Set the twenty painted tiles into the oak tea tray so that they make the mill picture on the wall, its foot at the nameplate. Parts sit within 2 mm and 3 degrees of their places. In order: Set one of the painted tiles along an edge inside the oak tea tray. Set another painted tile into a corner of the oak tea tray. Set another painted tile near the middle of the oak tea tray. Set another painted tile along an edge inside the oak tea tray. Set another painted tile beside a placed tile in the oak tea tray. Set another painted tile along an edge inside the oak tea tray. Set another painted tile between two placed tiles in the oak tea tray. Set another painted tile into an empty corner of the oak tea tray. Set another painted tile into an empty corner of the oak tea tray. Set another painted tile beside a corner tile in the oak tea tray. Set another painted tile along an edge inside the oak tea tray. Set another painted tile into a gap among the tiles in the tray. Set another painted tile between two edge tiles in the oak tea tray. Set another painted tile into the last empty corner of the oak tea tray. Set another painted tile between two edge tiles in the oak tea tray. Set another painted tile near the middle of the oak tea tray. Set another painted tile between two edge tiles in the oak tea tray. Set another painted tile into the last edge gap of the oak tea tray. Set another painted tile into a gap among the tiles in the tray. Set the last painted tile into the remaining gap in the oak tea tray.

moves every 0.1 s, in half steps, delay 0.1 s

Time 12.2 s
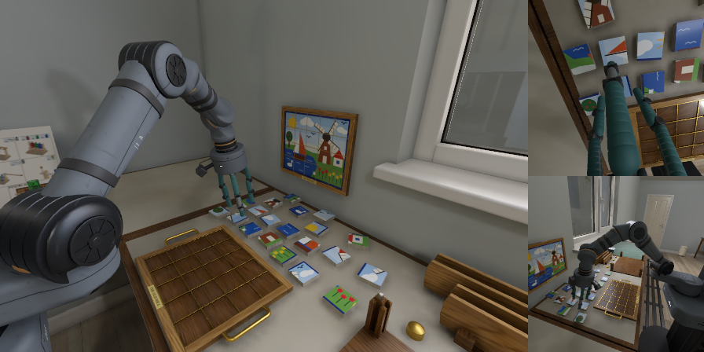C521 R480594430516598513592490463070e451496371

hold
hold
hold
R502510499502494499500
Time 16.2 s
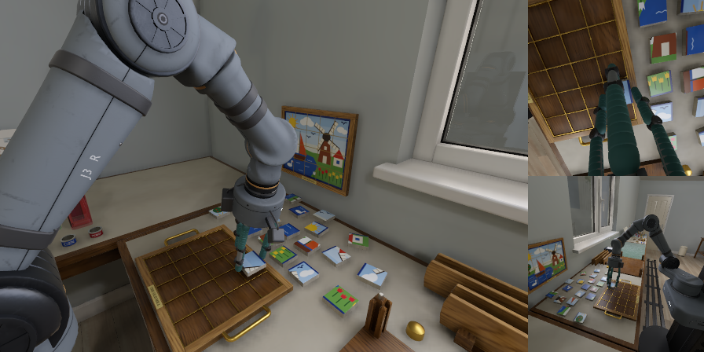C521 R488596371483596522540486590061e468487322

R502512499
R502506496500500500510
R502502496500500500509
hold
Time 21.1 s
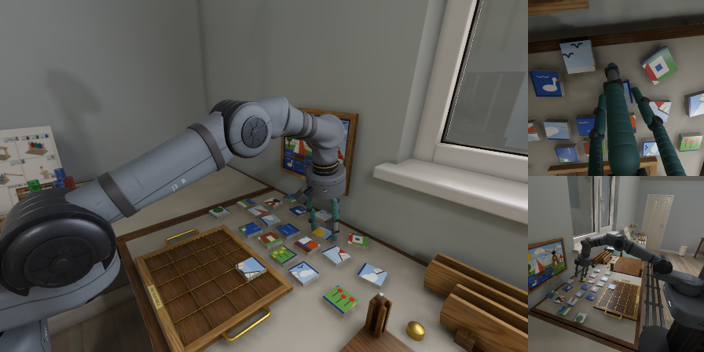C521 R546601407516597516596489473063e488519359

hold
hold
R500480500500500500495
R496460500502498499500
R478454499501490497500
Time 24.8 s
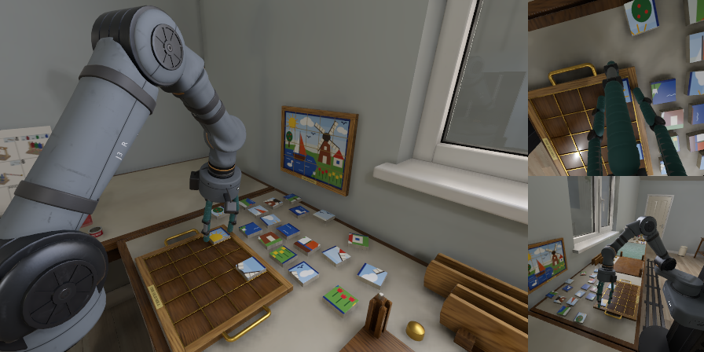C521 R464597404482595524540485590070e457490344

R510472533503500501500
R520480558505498504500
R528486579505496504500
R534494596505496504500
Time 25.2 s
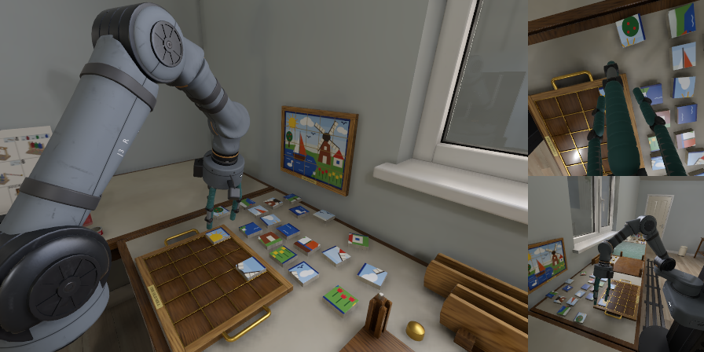C521 R466591411481595525540484590070e458490347

R536496609508496505500
R538500612509496504500
R539504609509496504500
R535510602508498505500
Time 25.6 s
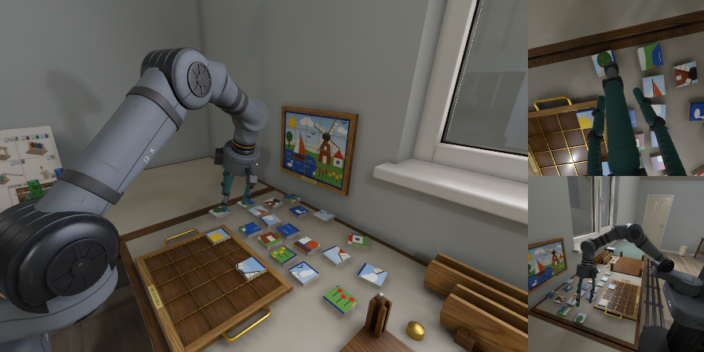C521 R473590429476593527538483591070e464501363

R531514591508498505500
R524516567508498502500
R519516547
R511514526
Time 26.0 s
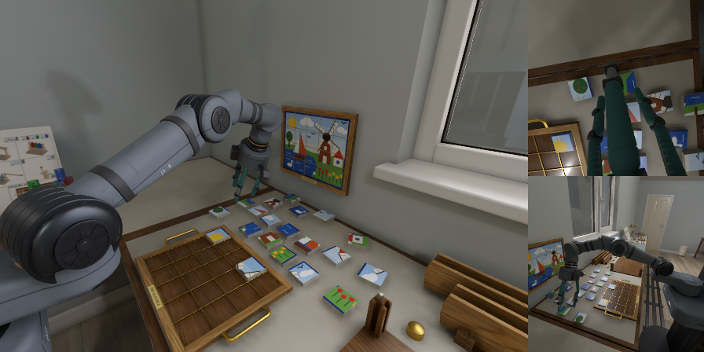C521 R480592451472591531536480591070e469519379

R504512511502500499500
R502506503
hold
hold
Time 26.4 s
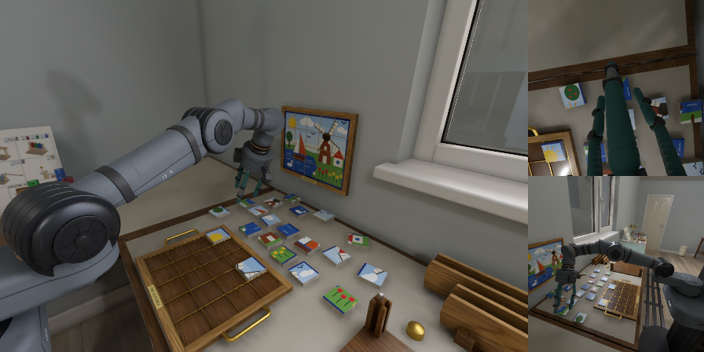C521 R482595454472590532536479591070e469524382

R502514499
R503526498501500502500
R503526498
R502518499502500499487
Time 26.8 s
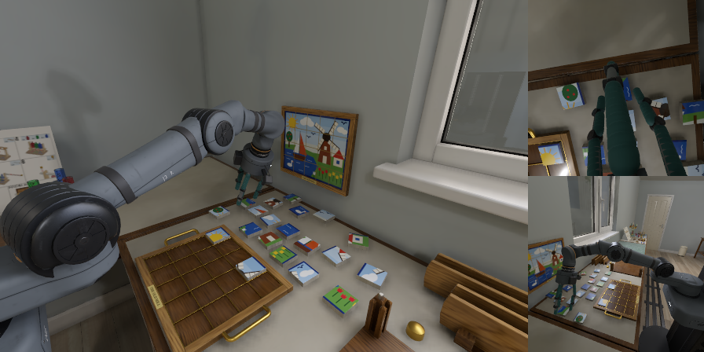C521 R482598454472590532536479591070e470525382

R500510500
R498502501500500500500
hold
hold
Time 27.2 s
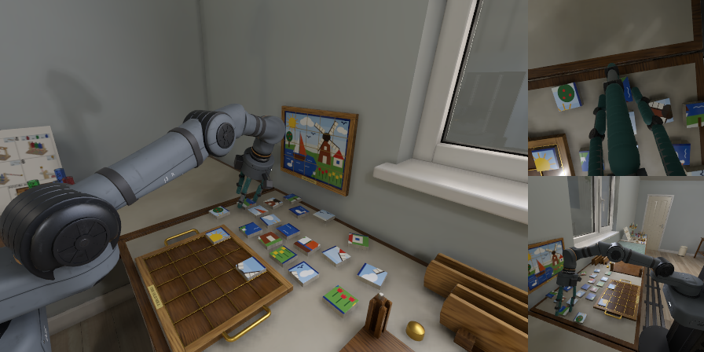C521 R482600454472590533536478591062e470526382

hold
hold
hold
R500480500
R501460497500502500500
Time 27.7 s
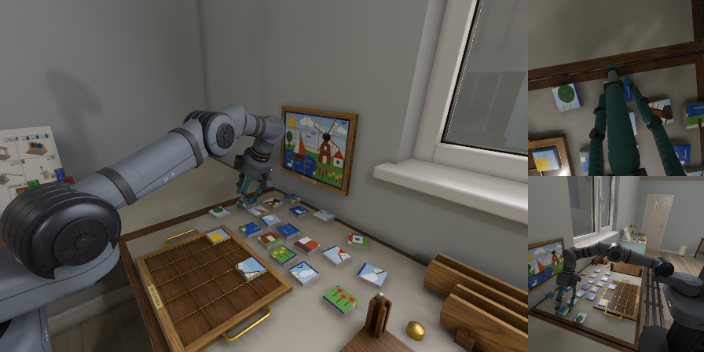C521 R482600454472590533536478591061e470526382

R498456489500512500500
R496464477500526500500
R494472462498542501500
R491480445497558499500
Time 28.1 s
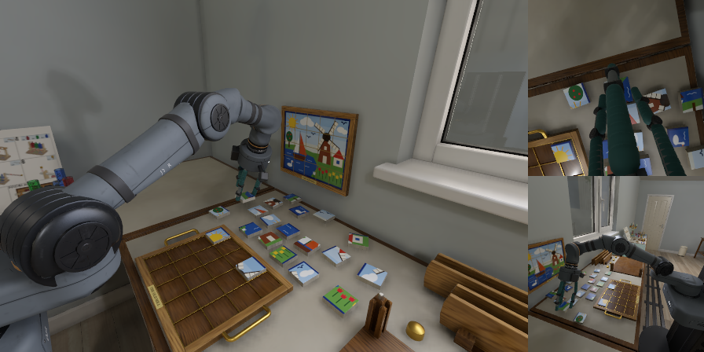C521 R482591451477590537548478585061e468516377

R488490433497570499500e459412415
R487496424496578500500
R490500424497576502500
R491504433497570502500
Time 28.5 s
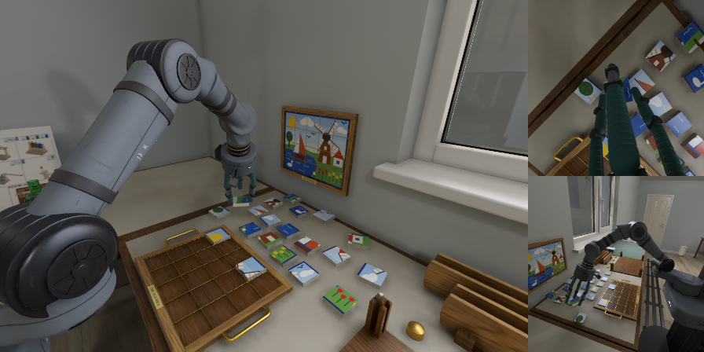C521 R479589436499590543585478549061e460497359

R491506438494564501500
R490504441494560501500
R490502443496558500500e453460502
R490502443496558500500
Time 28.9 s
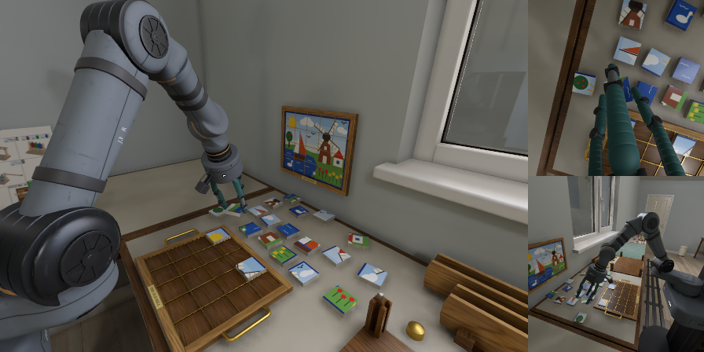C521 R478589423517591538598480505061e450486352

R488502444496556500500
R490502441496558500500
R490502432496566500500
R488502421496576500500
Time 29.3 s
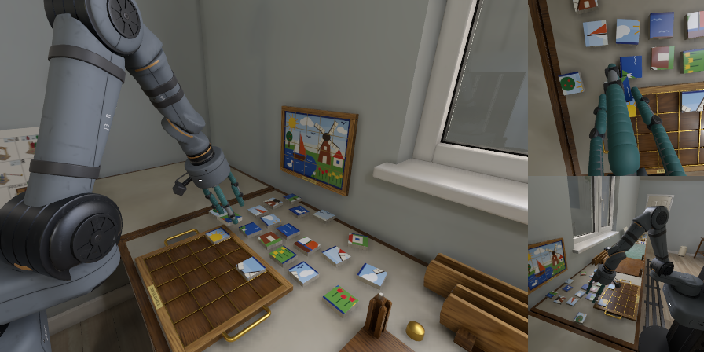C521 R475589411530592527591481465061e442480352

R484502414497582499500
R481502409498586501500
R478500408497586502500
R478500408497584502500
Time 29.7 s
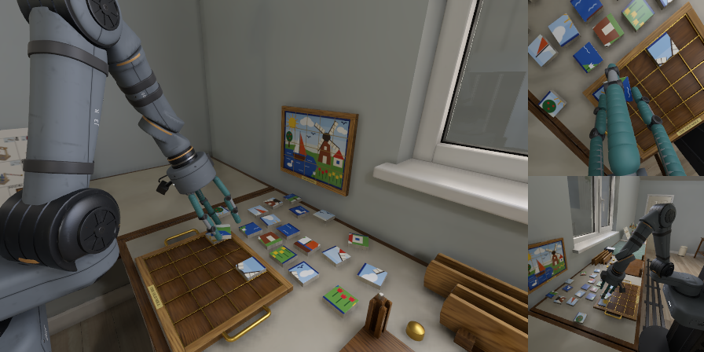C521 R471589392539592505555482418061e435477350

R477504409497584502500
R472504410499586503500
R472506417499580503500
R473506423498572501500
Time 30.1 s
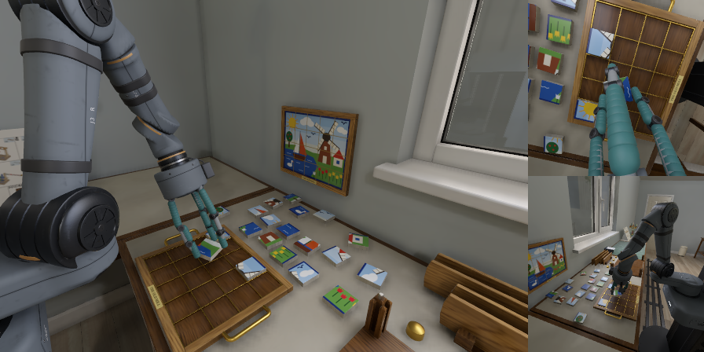C521 R466590373533593483498482402061e434476349

R479508438497558502500
R486510460498540501500
R491510477498524501500
R497508490500510500500
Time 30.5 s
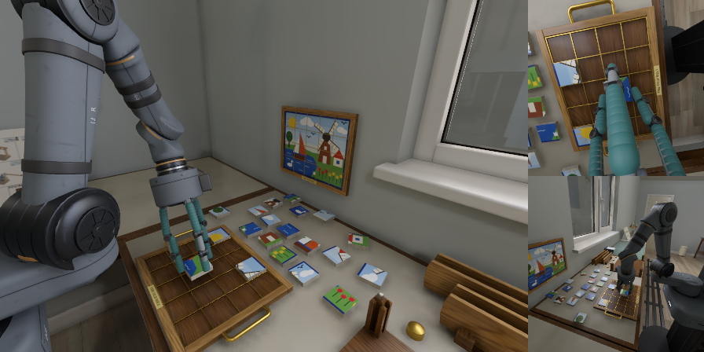C521 R462592362524593472463482409061e435476348

R499504498
hold
R500500500
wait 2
R499506503
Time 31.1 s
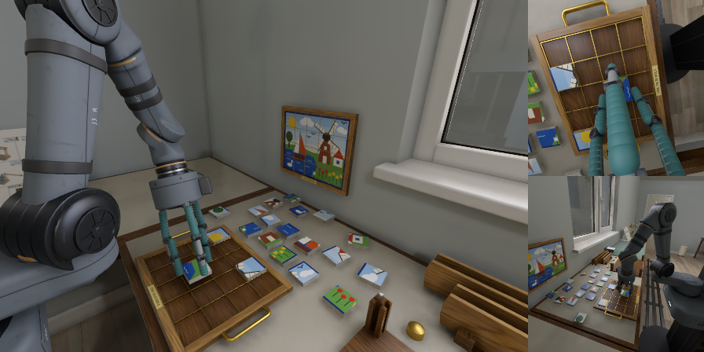C521 R462593360522593471459482411061e436477348

R499514503
R499518503
R499516503
R500512500
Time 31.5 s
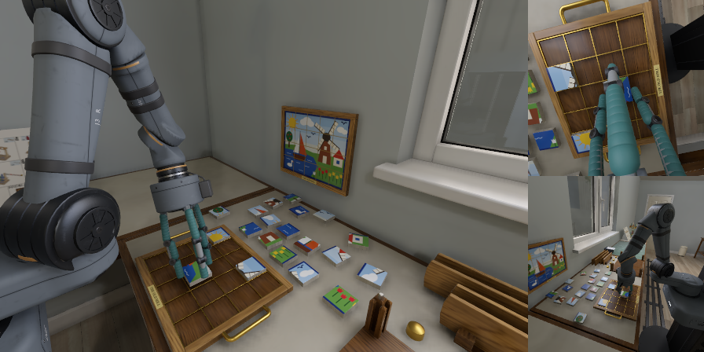C521 R462595361522593470459481411061e436478351

R502506496500500500510
R504502495500500500509
hold
hold
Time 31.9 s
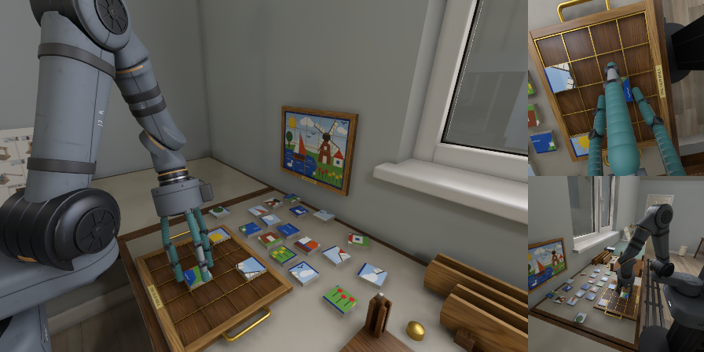C521 R462597360522593470459481411066e437478352

hold
hold
R500486500
R504472502500498500500
R517470506500490500500
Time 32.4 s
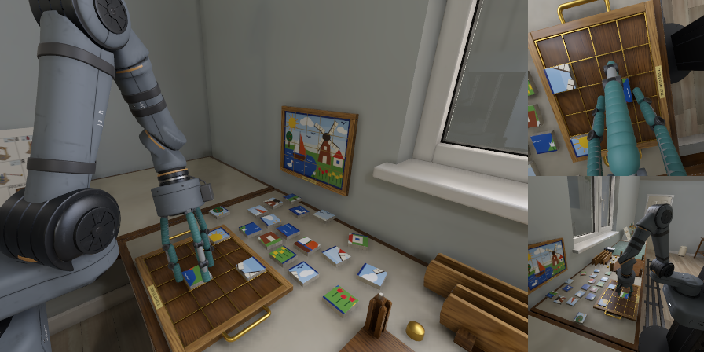C521 R462596360522593470459481411070e437478351

R537476511499480498500
R564484522499466498500
R587488530497452499500
R606492535498440497500
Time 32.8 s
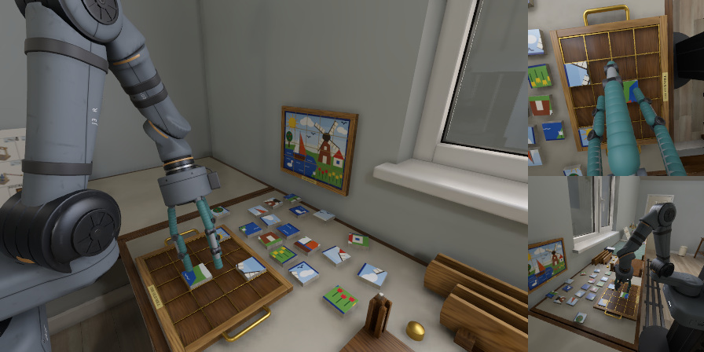C521 R470590363527593474473481406070e438477347

R618496539500434496500
R620498543500432496500
R620500543501432495500
R619500544501432495500
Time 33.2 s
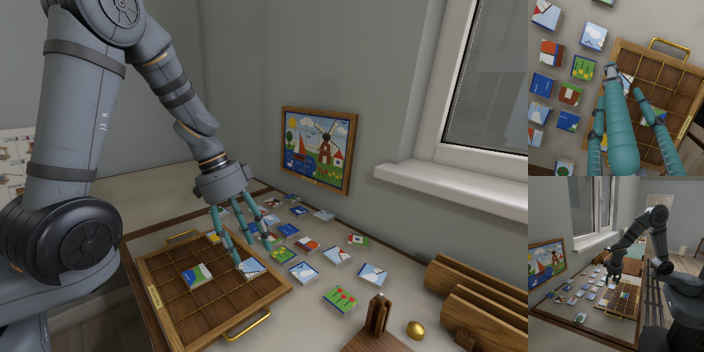C521 R494589371538592487518479404070e447478345

R616498543501432495500
R611498542503436494500
R602498539503440494500
R596496536504444495500
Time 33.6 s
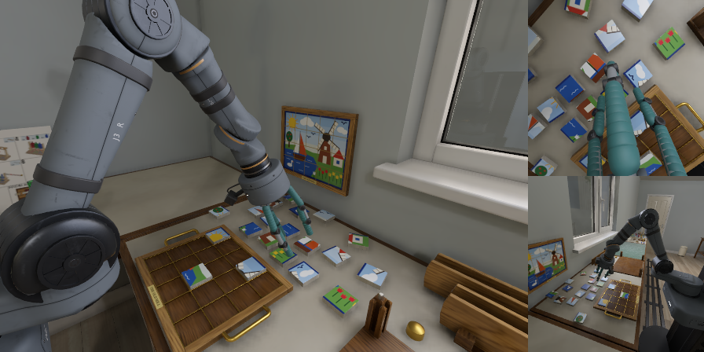C521 R519590380541591507561478424070e459482342

R589496533504448495500
R586498531504448495500e566546463
R585502533505448497500e572566460
R588504534505446497500
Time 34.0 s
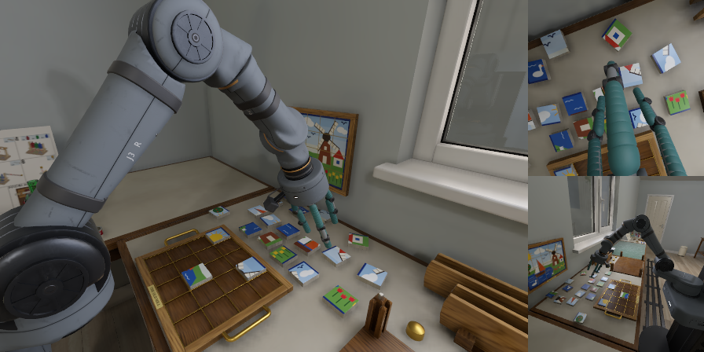C521 R536589386538590522583477449070e473490337

R589506536507442496500
R585510538508444498500
R577514531506452499500
R559518525506462499500
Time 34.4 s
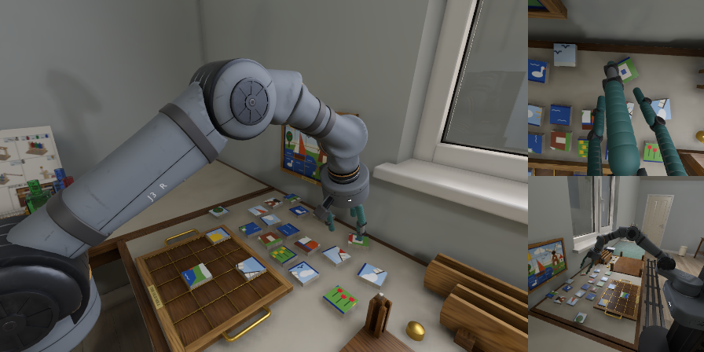C521 R557591393526589538597477489070e490508334

R536518518505476497500
R517514509502490496500
R506508503
R503504501502500499500
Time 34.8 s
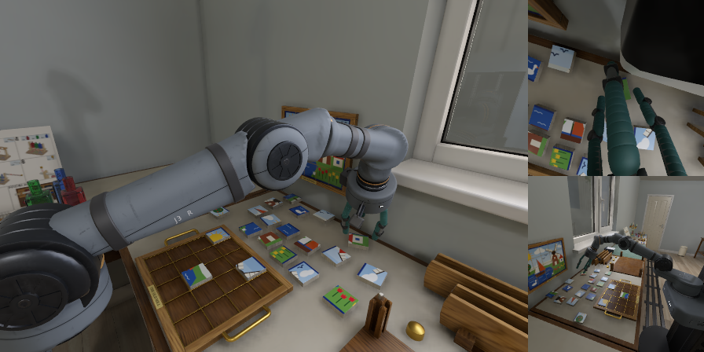C521 R565594396518588544597476508070e499524337

hold
hold
hold
R496506498
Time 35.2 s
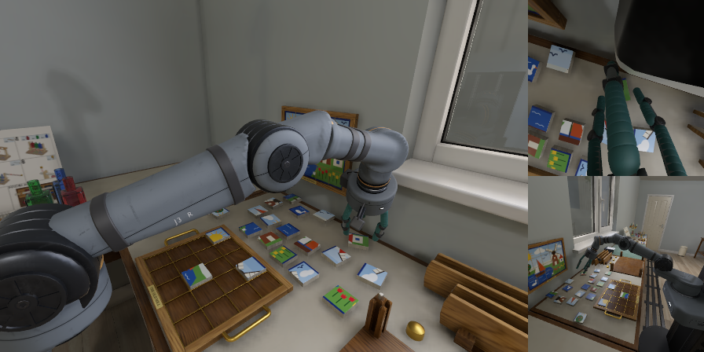C521 R566595396518587545597476508070e500524337

R494512494500498500500
R494518494
R497520499
R497518499
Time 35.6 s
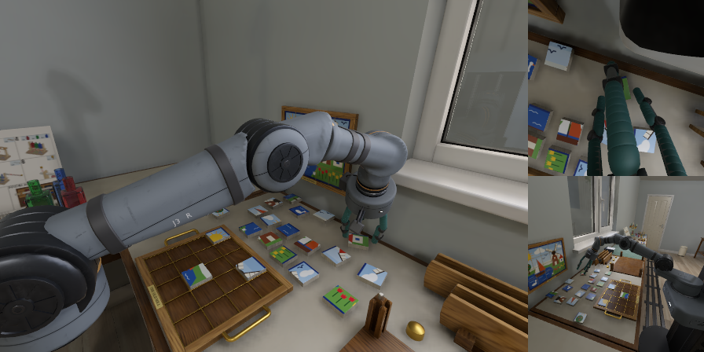C521 R565596395518587545597476509070e499524336

R499512498500500500487
R501506497
R501502502
hold
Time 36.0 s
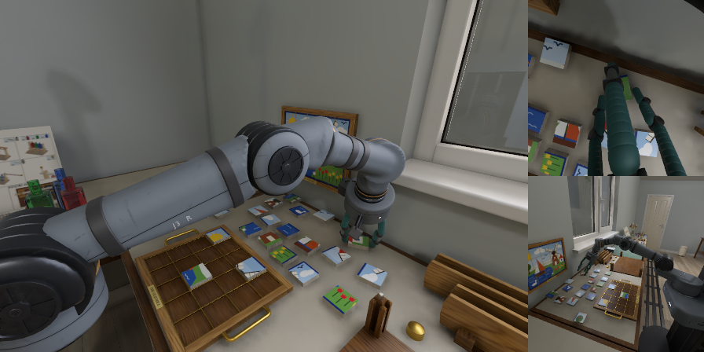C521 R565600395518587545597476509067e500525336

hold
hold
R500480500500500500495
R496460498500504500500
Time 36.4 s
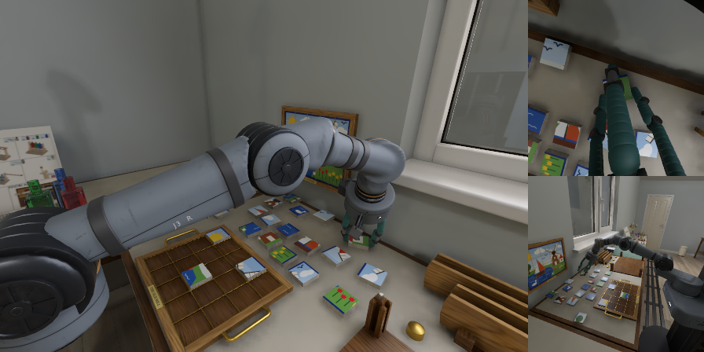C521 R565600395518587545597476509061e500525336

R485456490500512500500
R470464481498522501500
R450474467498536501500e445416470
R435482457497546502500e431414469
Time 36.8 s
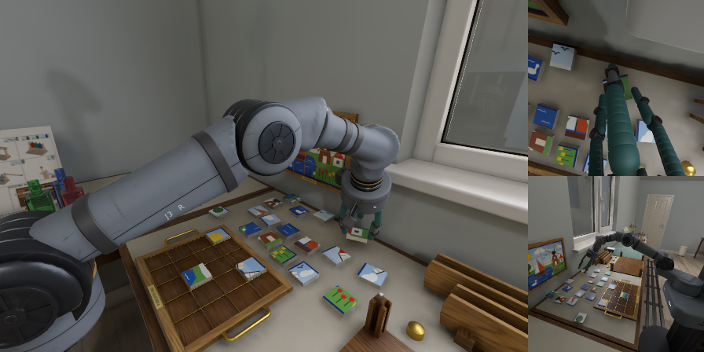C521 R562592394522587543597476500061e495515334

R428488452498550504500
R430496453498550504500
R431504455498550504500
R431502457496548505500
